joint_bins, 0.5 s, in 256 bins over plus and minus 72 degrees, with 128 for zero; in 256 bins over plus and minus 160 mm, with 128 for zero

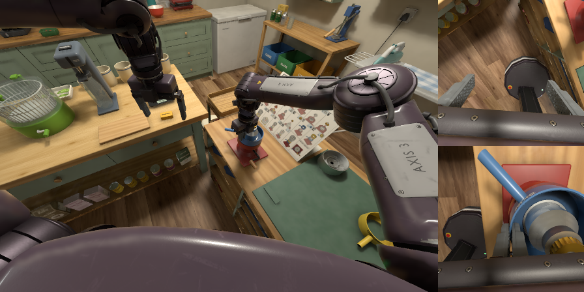R joints 100 3 -125 62 -63 25 113, 585 -46 145, 0 0 -100, 63 -78 0, 3. L joints 145 39 -131 107 -77 38 147, 462 223 373, 0 0 -100, 0 -100 0, 110. Torso joints 780. Base. Camera 130 10 691, 58 7 -81, 12 -99 0

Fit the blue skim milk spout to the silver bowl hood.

128 128 128 128 128 127 128 36 128 128 128 128 128 128 128 255 128 128 128 128
